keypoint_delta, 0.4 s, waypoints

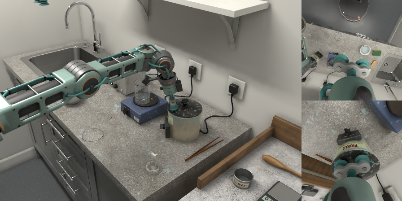R 89 593 942, 23 97 2, -4 -1 100, 40. L -371 212 983, 0 100 0, -64 0 77, 40. Camera 735, 0 52 85, 100 0 0

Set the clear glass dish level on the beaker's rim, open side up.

R444480486489504510500497509 L500499499
